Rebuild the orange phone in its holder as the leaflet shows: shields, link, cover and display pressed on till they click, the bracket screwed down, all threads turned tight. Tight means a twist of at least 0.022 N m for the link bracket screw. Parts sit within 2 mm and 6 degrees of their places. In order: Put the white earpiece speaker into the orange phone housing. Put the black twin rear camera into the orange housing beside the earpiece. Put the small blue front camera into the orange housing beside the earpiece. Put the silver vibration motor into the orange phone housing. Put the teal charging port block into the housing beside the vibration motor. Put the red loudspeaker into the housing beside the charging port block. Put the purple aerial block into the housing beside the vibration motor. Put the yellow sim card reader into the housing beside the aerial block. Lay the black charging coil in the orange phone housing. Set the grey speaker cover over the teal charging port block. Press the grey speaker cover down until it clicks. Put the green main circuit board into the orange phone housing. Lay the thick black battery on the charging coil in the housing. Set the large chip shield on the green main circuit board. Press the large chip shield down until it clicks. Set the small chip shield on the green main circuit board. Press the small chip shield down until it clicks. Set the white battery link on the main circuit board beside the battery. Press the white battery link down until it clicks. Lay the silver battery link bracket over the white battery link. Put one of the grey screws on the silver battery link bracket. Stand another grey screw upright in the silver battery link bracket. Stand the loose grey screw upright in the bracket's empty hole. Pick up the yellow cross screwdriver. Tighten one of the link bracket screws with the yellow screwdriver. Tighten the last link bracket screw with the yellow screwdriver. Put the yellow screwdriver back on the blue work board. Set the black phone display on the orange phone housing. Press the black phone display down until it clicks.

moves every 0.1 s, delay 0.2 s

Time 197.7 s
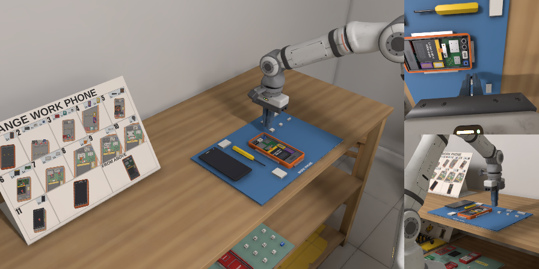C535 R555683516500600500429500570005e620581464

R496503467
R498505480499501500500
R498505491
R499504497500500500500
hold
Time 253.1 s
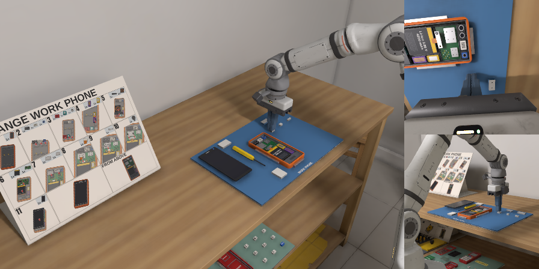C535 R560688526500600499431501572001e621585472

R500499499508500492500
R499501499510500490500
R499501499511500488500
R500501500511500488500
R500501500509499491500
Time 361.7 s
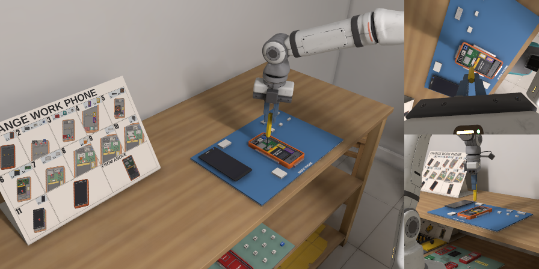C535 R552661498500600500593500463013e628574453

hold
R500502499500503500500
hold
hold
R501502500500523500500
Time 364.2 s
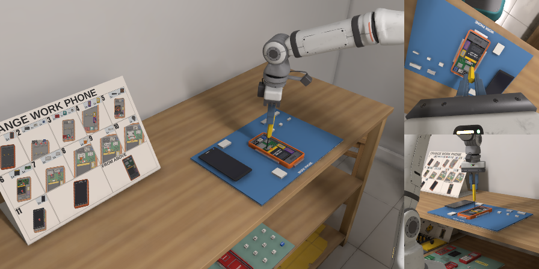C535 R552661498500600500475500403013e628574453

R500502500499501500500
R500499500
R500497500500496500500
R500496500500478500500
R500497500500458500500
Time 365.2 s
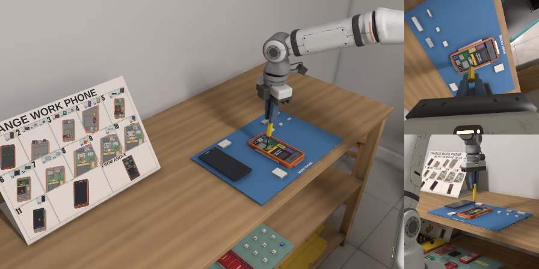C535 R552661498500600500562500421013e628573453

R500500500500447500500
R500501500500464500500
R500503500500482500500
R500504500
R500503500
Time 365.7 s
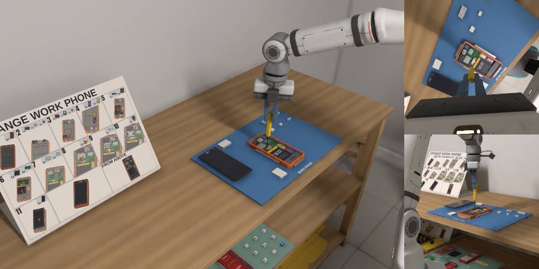C535 R552661498500600499599500485013e628574453

R500504500
R500505500500503499500
R500505500500518499500
R501505500500532500500
R501505500500526500500
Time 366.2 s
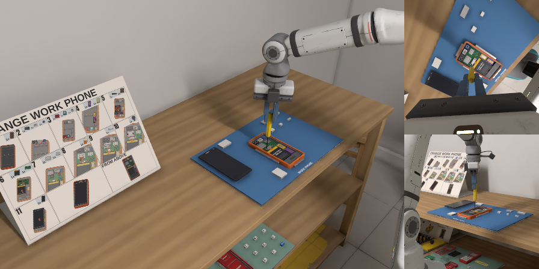C535 R552661498500600500598499482013e628574453

hold
hold
hold
R500504499500520500500
R500504499500536500500
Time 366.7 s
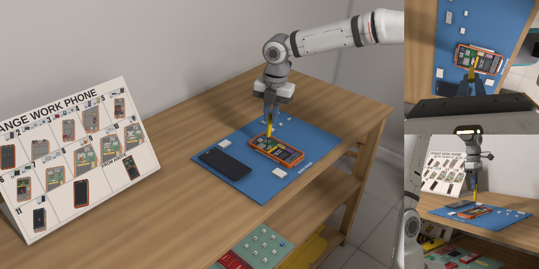C535 R552662498500600500590500455013e628574453

R500504500499528500500
R500504500499512500500
hold
hold
R500500499
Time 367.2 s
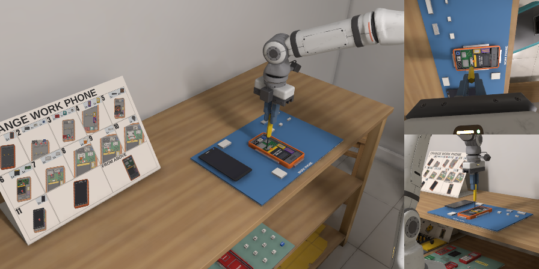C535 R552661498500600500570500428013e628574453

R501496499
R501491499
R501486499
R500488499499499500500
R499492499499496501500
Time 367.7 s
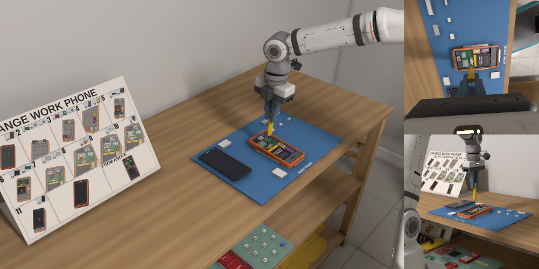C535 R553658498500600500569500427013e629573452

R497496498497488503500
R494499495494478505500
R491500492491468506500
R489501490488460506500
R487500489486456504500
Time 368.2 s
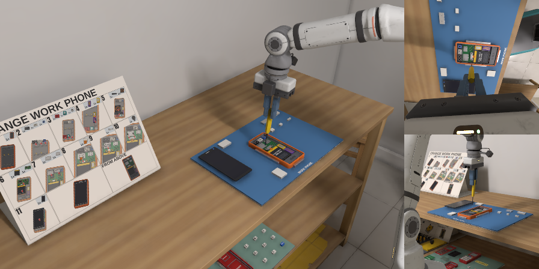C535 R551656496496600493584500446013e629573453

R487500489485455502500
R487501489485456499500
R488502489485456497500
R488506489486458495500
R490511490489462494500
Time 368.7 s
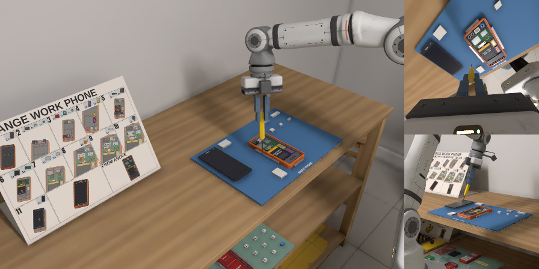C535 R543656490512593465595500532013e614584462

R493516493492472495500
R496518496495483497500
R499516498498493499500
R499511499500498500509
R500507500
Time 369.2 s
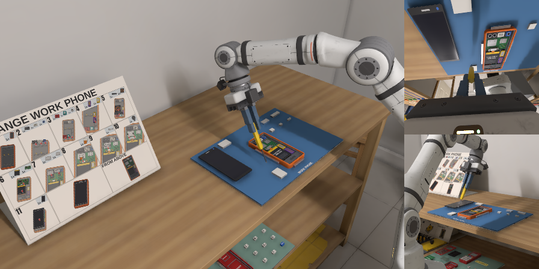C535 R540663487535586463572501569013e601596465

R500505501
R500505501
R499505501
R496506503
R494508506
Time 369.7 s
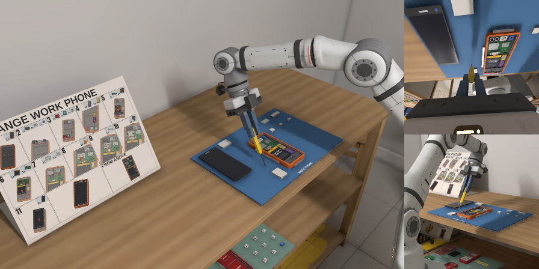C535 R540667487535586464572501570014e600598465

R492509508
R492510508
R493511507501500501500
R493513507502500502500
R493514507
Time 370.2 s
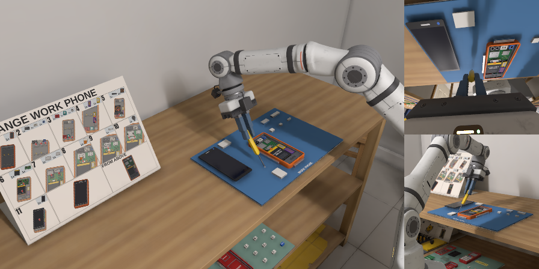C535 R536672491535587464572500570014e596604469

R493515507502500502500
R494516507502500502500
R495515505503500503500
R495517505503500503500
R495516504503500503500
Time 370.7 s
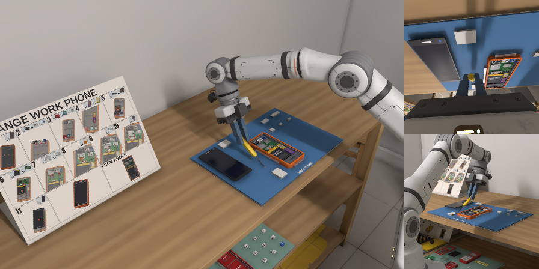C535 R532680495531589467572501569014e594608470

R497514503503500503500
R498512502504500503500
R499511501504500504500
R498510501503500504500
R499506501502500502500
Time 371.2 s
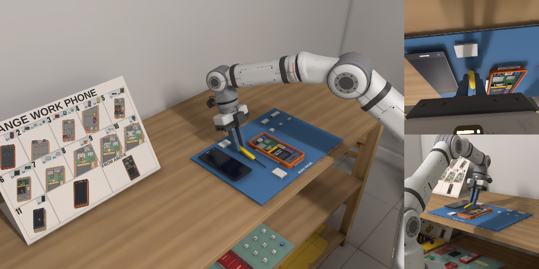C535 R531687496527592472572500570014e593608470

hold
hold
hold
R500500500500500500510
R500500500500500500509
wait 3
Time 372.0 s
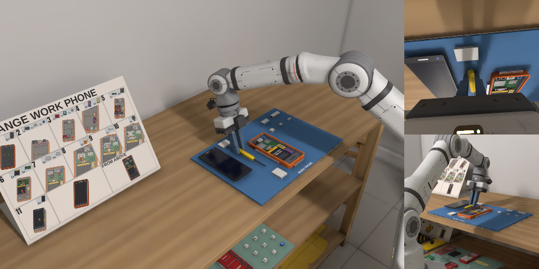C535 R530689496525593474572500570014e594607470

hold
hold
hold
hold
hold
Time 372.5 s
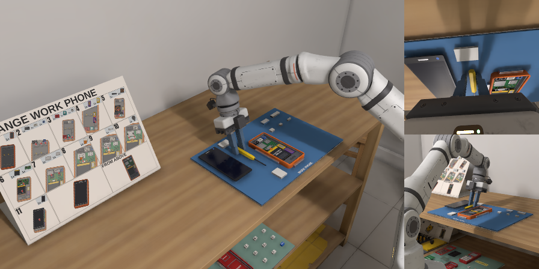C535 R530689496525593474572500570023e594607469

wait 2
R500497500
R500493500
R500489500
R500487499501500501540
R496488494503500503540
R492491488505500505540
R486496481509500508540
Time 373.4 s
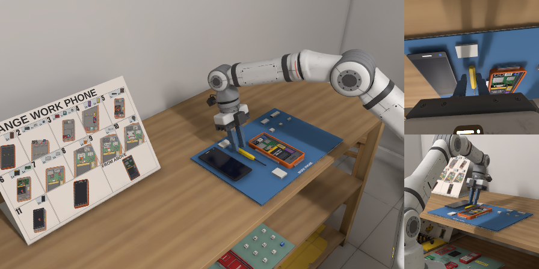C535 R530685496524594475572500570023e595604468

R481499475512500511540
R479499472512500513540
R481500474511500512500
R487503482509500509500
R491505488505500505500
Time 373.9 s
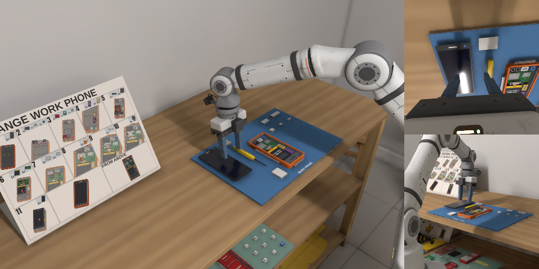C535 R521683484507599492572500570066e599594455

R496506495502500502500
R499505499501500501500
hold
hold
R500500500
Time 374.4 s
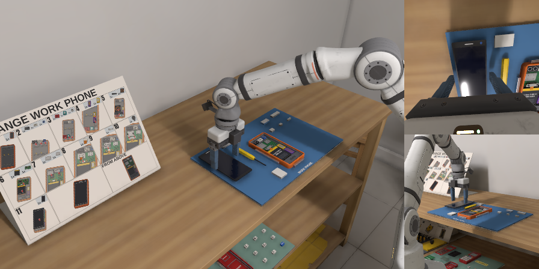C535 R518686480500600500572500570083e600592453

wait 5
R500502500
R500504500
R500505500
R500504501
R500503501
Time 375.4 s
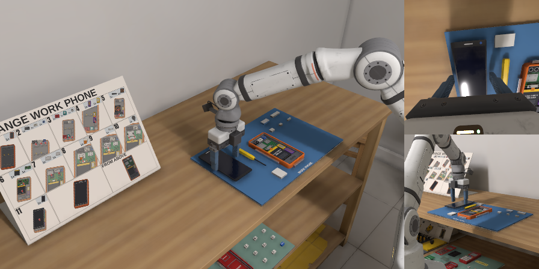C535 R518687480500600500572500570083e599593453

R500502500
hold
R500500500500500500489
R500500500
hold
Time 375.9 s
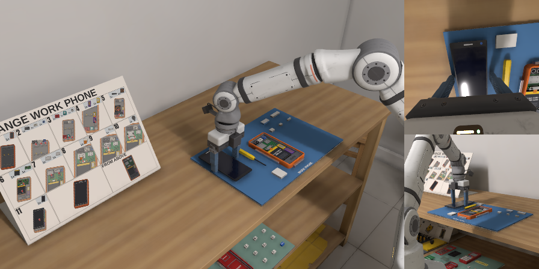C535 R518688480500600500572500570083e599593453

hold
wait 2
R500496500
R501492500
R506487502
R512485505
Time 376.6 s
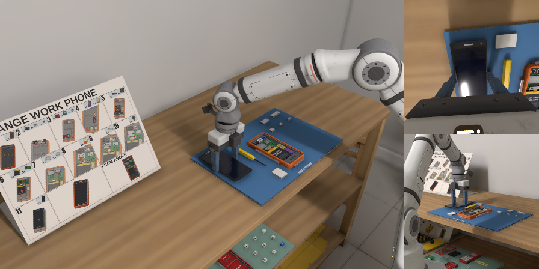C535 R518688480500600500572500570075e599593453

R524485510500500499500
R535489514500500498500
R542494518500500498500
R545498519
R547500519500500498500
